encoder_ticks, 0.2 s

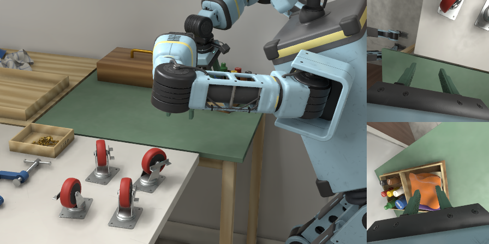R joints 136 33 -116 104 109 -92 70, 446 -211 961, -21 -27 -94, 7 95 -29, 39. L joints 125 39 -94 116 98 -89 -7, 434 146 988, 0 0 -100, 99 11 0, 58. Torso joints 419. Base. Camera -161 1634 1748, 33 -84 -44, -93 -37 1
3597,2419,723,3232,3284,1004,2846,39,3474,2492,979,3370,3161,1040,1968,58,419,0,0,2048

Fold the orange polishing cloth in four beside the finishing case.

3565,2456,740,3201,3338,1004,2790,39,3474,2492,979,3369,3161,1039,1968,58,419,0,0,2048
